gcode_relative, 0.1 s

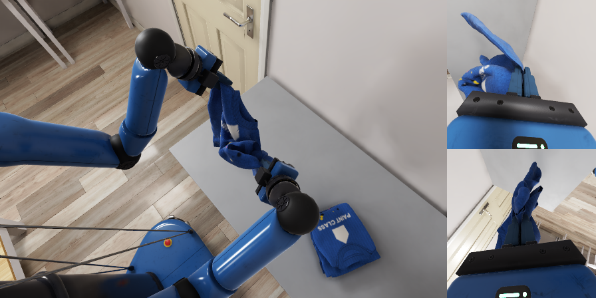R 547 -100 357, 30 65 -70, -81 -22 -54, 8. L 591 112 466, 58 -10 -81, 81 4 58, 7. Base. Camera 352 -263 985, 20 39 -90, 78 -62 -9

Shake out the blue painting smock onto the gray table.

T1 G91 G1 X-0.2 Y0.4 Z-0.6 A0.1 B-0.2 C-0.5 S4.7
T2 G91 G1 X0.0 Y0.0 Z0.0 A0.0 B0.0 C0.0 S6.0
